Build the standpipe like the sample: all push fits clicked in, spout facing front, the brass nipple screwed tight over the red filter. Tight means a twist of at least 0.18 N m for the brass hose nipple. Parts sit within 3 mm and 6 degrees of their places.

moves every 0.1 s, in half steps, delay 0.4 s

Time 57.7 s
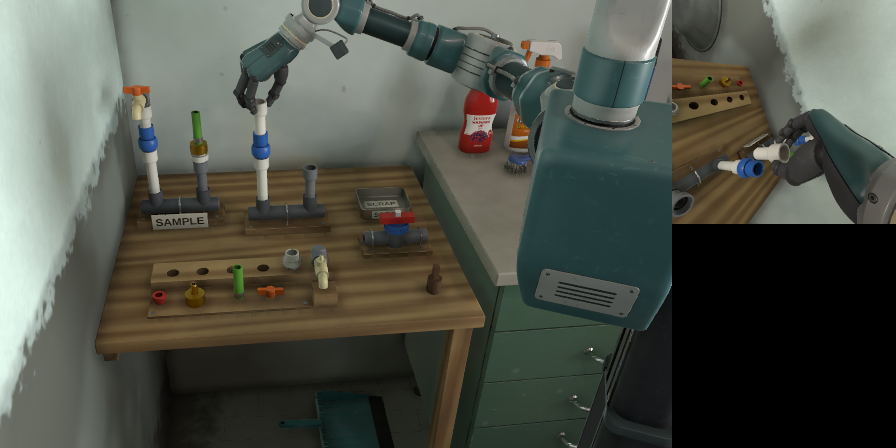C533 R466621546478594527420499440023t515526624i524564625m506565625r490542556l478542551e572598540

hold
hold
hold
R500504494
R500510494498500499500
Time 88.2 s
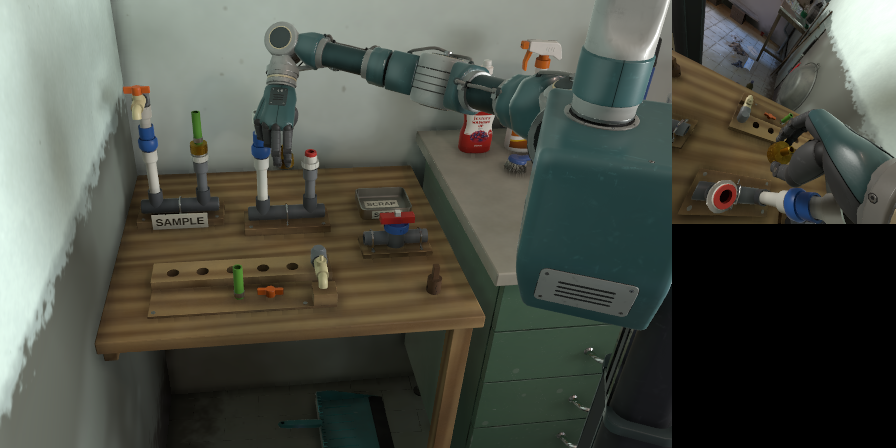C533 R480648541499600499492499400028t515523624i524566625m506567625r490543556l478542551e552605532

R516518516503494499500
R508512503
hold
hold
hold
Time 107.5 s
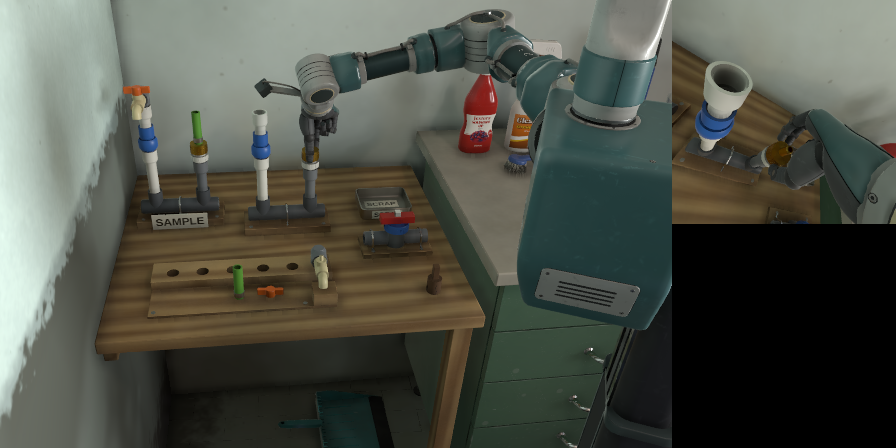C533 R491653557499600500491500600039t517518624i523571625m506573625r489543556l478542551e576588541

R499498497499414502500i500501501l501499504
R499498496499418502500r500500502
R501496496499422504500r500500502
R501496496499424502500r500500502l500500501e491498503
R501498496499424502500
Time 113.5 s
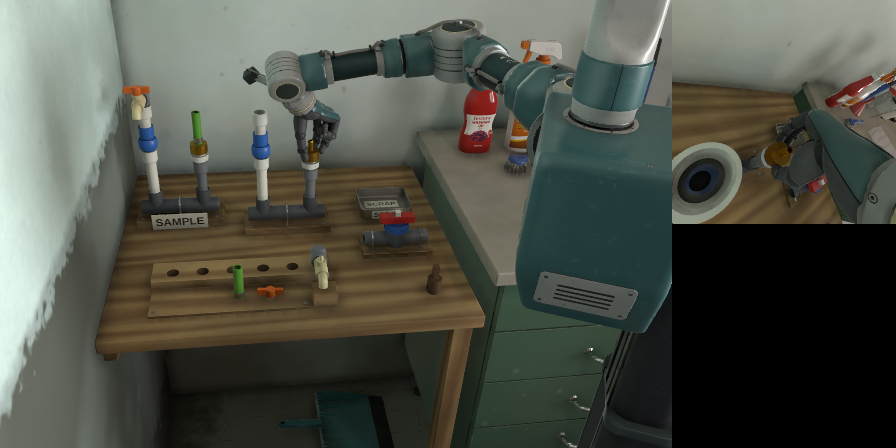C533 R491653557499600500557501582034t512520625i525567625m507571625r490543556l478542551e560592537

Rt501502500r500501503l500500503
R499498497r500500502
Rr500500502l500500502
R501498496r500499502
Rl501500501
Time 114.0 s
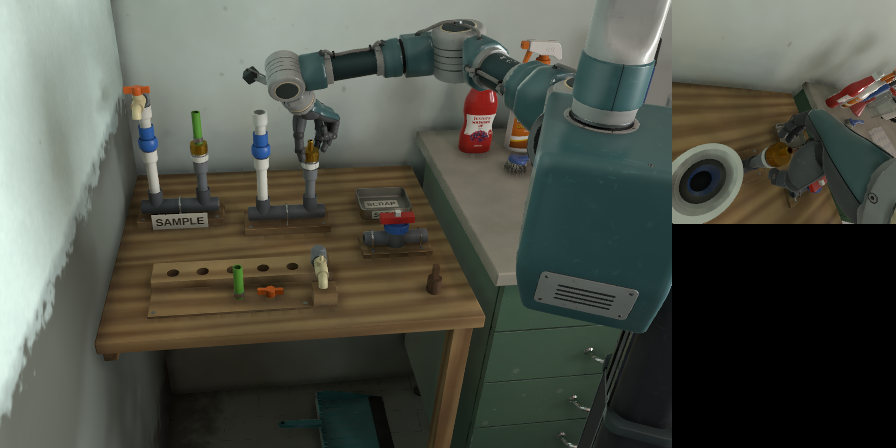C533 R491653557499600500557501582049t514514624i524578625m506578625r490541563l478540556e560592537

R503486497r500499501
R501466496
R499444491502492501500t500503500i500499500m500499500
R495428484503478499500t501509499i500496500m500496499r500500498l500500499
R487446464506460496500t500501500i500500501m500499500r501500500l500500501
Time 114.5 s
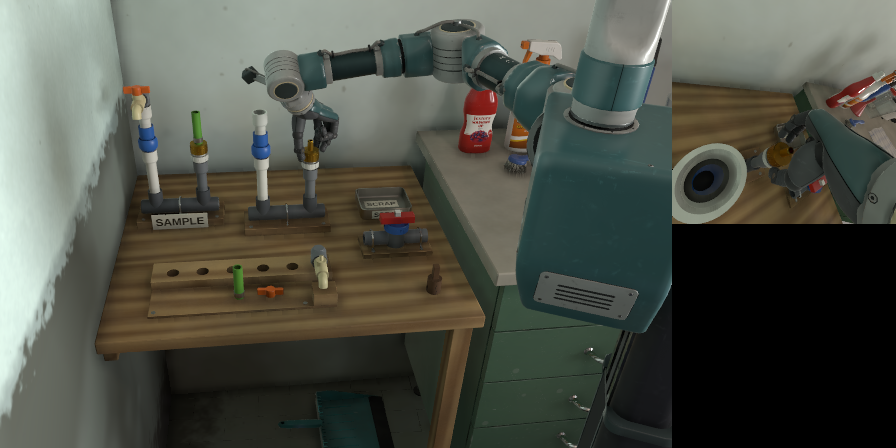C533 R491653557499600500557501582048t515515624i524578625m506578625r490541565l478539559e559592537

R476486439509442492500t501510499i499495500m500495499r500500499l500500499
R470522425509432491500t500500501i500498500m500498501r500500501l500500501e496500499
R470532427509428492500t500504500i500496499m500498500
R473530434509428492500t500510498i500493499m500494499r500501498l501500498
R478528438509426492500t499500500i500499500m500499500r500500501l501500500e511504504
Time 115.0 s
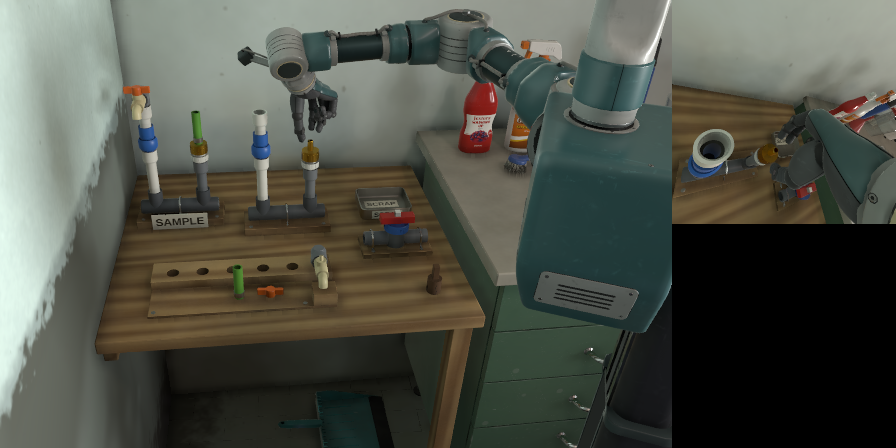C533 R489641553500600502540498592041t515520624i524576626m506576625r490540565l478539559e561588537

R477526442509426492500t500507499i500497500m500496499r500500499l500500499e513500504
R477524444508428494500t500495502i500500501m500499501r500500502l500500502e515502505
R478524444510428495500t501505500i500497500m500497500r500500499l500499500e517508506
R480524445510428495500t501514496i499492498m500493498r500500497l500500498e521504507
R482524446509428492500t500497500i500501500m500500501r500500501l500500501
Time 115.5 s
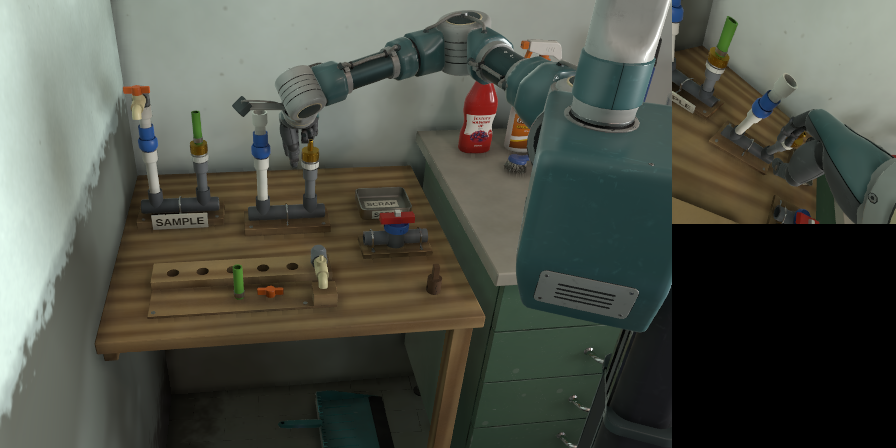C533 R482648536503599513478488597028t515527623i523570625m506571625r490540565l479539558e562588538

R482524448509428492500m500502501l500500501
R482524448509428492500r500500502
R482524448509428492500e512502502
R480524447509428492500e508498503
R480522447508428494500e506498502
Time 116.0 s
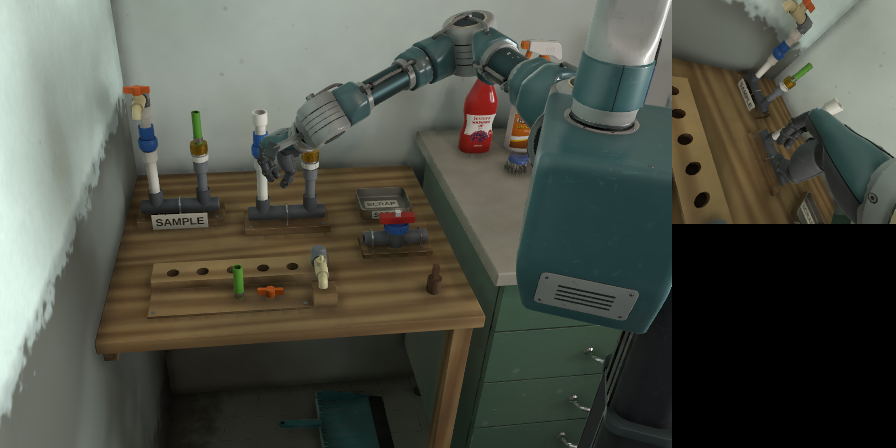C533 R476654523498597522425484564020t516532623i523566625m506567625r490540565l478539559e565589539

R480526445508428494500
R480526445509428492500
R477528442509428492500
R474526439509428492500
R473532434509430492500e444468479
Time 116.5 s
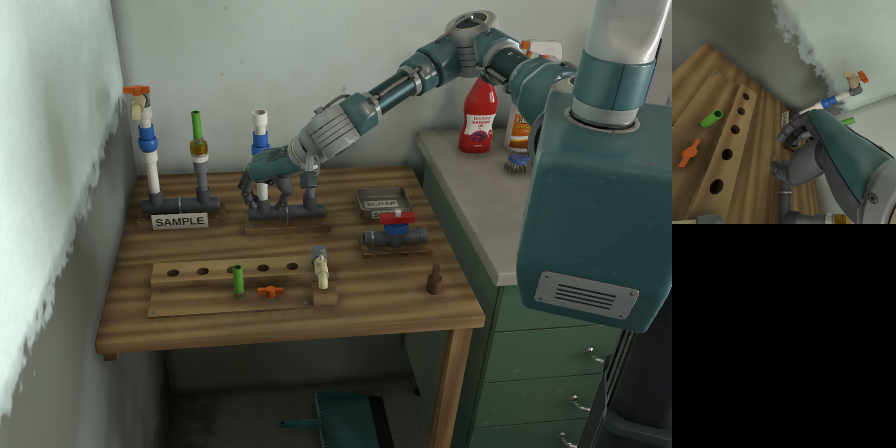C533 R471660511488596527401486506031t515524624i523570625m506570625r490540566l478539560e567589539

R472530432509432492500e432470471
R474528439508444494500e441488474
R481522449505458497500e456500479
R490514467503476499500e473504487
R497506482
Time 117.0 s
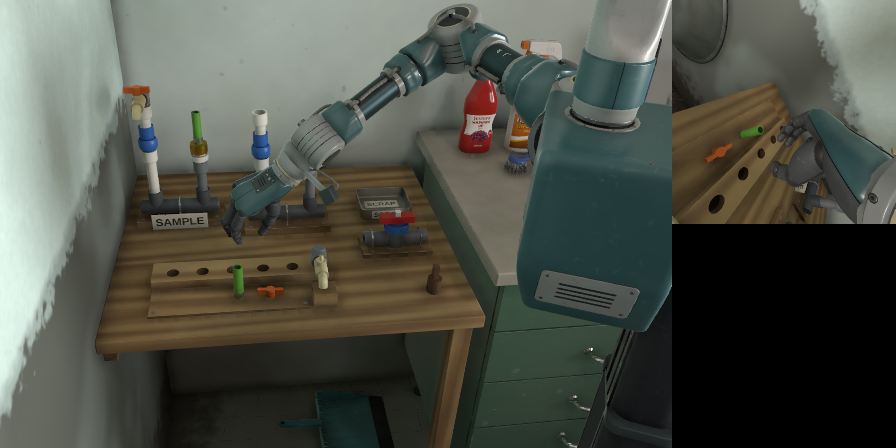C533 R464668496478594525415495447031t515524624i523570625m506570625r490540566l478539560e559586536

R500500494500498500500
R503500497
hold
R501502496
R501514498
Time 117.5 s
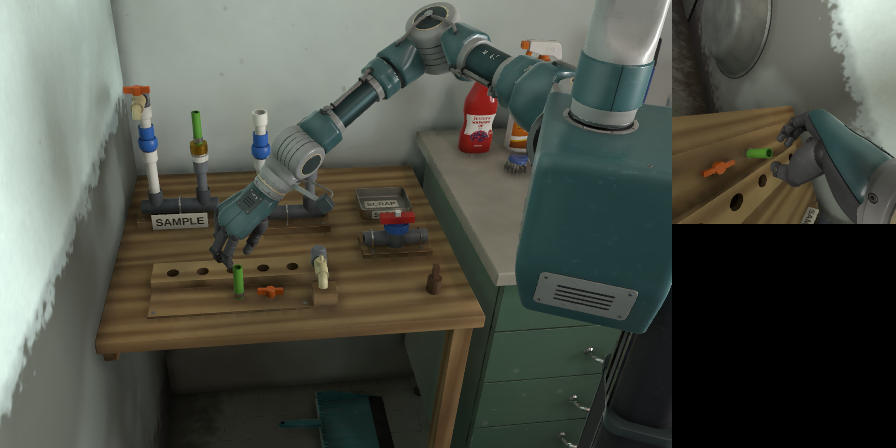C533 R460672487474594522432499427031t515524624i523570625m506570625r490540566l478539560e549585532

R501528498t500503500i500497500m500497500
R503538499t500509500i500491500m500491500
R503538499t500512500i500488500m500489500
R503532499t500504499i500498499m500498499
R501524496t500499500i500498500m500498500
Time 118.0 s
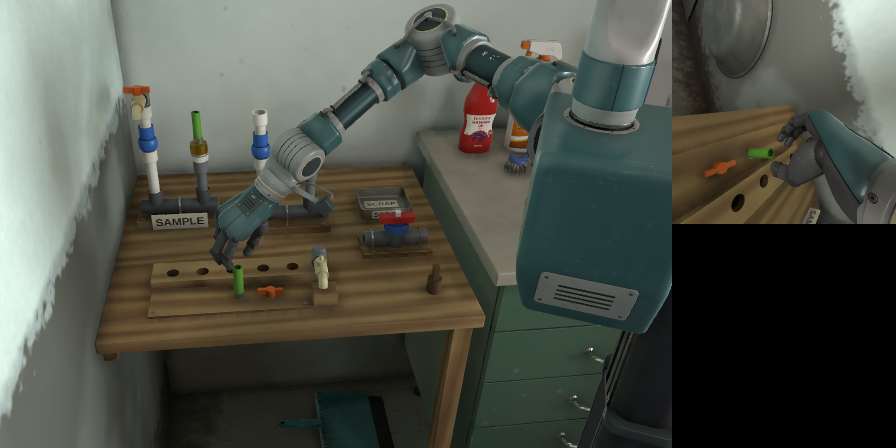C533 R460674487474594522432499427031t515524624i523570625m506570625r490540566l478539560e549586532

Rt500501500i500498500m500498500
R501504496t501506499i500494499m500494499r500500499l501500499
Rt501512497i499493498m500493498r500500497l501500497
Rt500501500i500499500m500499500r500500501l501500500
Rt500505499i499498500m500497499r499500500l500501500
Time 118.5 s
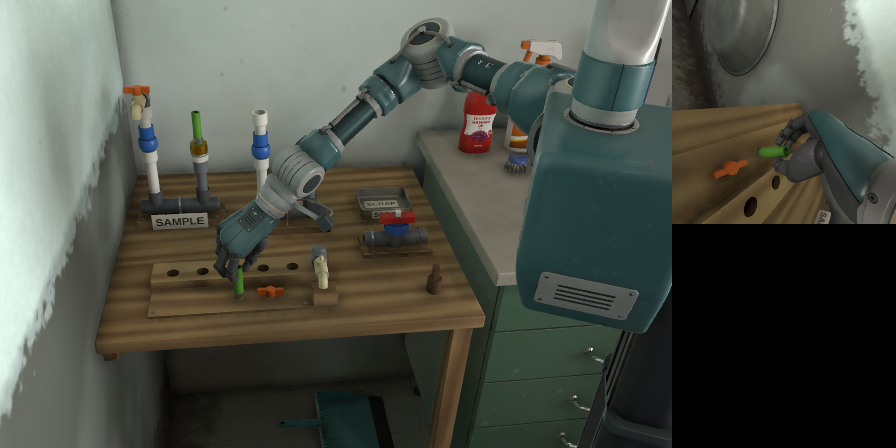C533 R460682487475594522432499427016t515531624i524562625m506562625r490540566l478539560e547592531

Rt501510497i499495499m500495498r500501498l500501498
Rt501513496i499494498m500494497r500500497
Rt501513496i499493498m499493497r500500497
Rr500500497l501500498
R503500497l501501498
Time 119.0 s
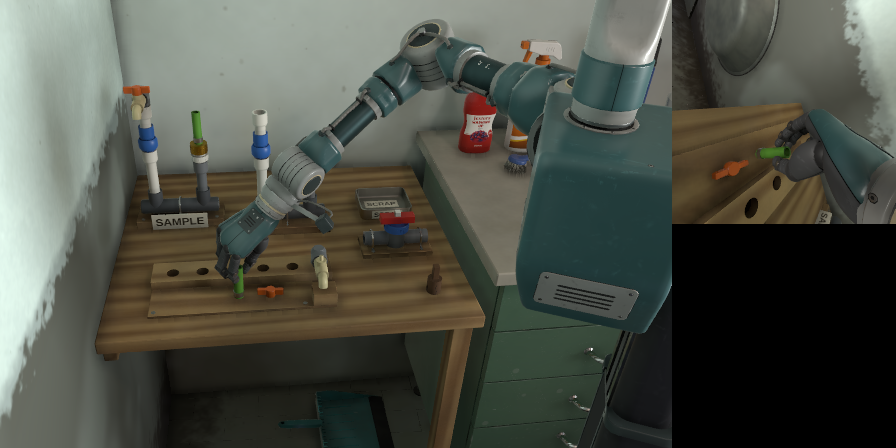C533 R460682487474594522432499427012t515532624i523559625m506559626r490540565l479539559e547592531

Rr500500497l500501498
hold
Rr500501497l500500498
hold
hold
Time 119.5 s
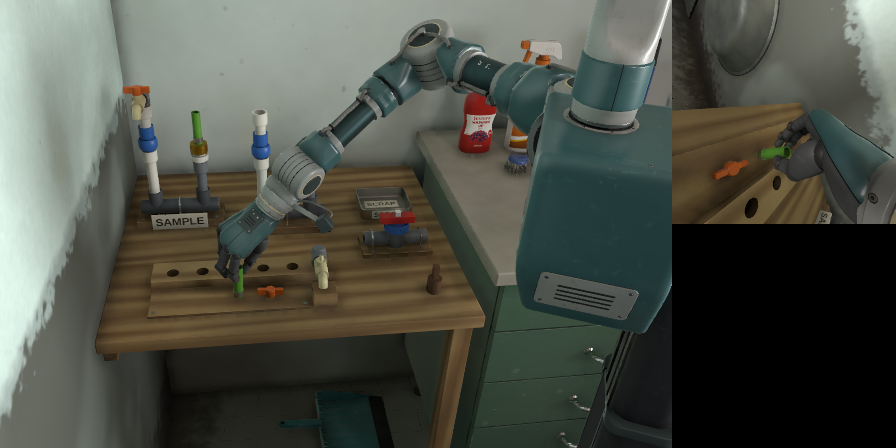C533 R460682487474594522432498427010t515533624i524558625m506558625r490540560l479540554e547592531

R503492497m500494498r499501499l500501498
R503480497
R503460503502502501500
R508444509t500512496r500501499
R516436528500504500500e542472520
R528436549500506500500e559474526
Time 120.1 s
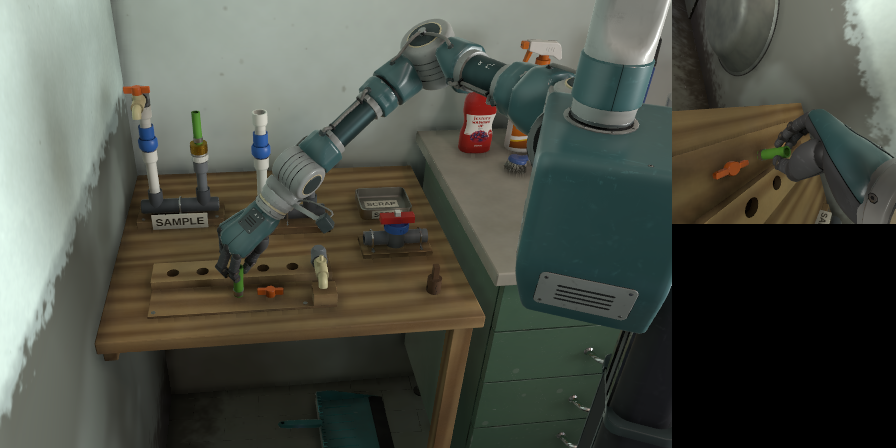C533 R460681487474594522432499427010t515533624i524558626m506558625r490542557l478541551e548592531

R535438571500510500500e573474528
R538438576500510500500e576482525
R539440578500510500500e582498525
R539440580501510498500
R540440583501512498500
